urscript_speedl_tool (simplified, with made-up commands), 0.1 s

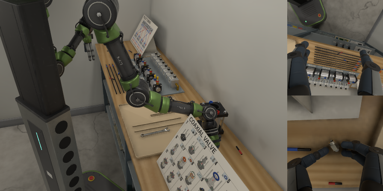R 327 917 836, 0 100 1, -35 -1 94, 27, tips 0 -23 129, 12 22 130, -12 21 130. L -360 657 1492, 0 100 0, -44 0 90, 126, tips 0 75 145, 12 -74 147, -12 -74 147. Base. Camera 1780, 0 55 83, 100 -1 0

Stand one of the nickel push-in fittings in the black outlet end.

right: speedl(in_tool([0.000, 0.000, 0.000, 0.00, 0.00, 0.00]), a=5)
right: rq_move(199)
right: set_thumb([0.000, 0.000, 0.000])
right: set_index([0.000, 0.000, 0.000])
right: set_middle([0.000, 0.000, 0.000])
left: speedl(in_tool([0.000, 0.000, 0.000, 0.00, 0.00, 0.00]), a=5)
left: rq_move(0)
left: set_thumb([0.000, 0.000, 0.000])
left: set_index([0.000, 0.000, 0.000])
left: set_middle([0.000, 0.000, 0.000])
set_base([0.000, 0.000, 0.00])
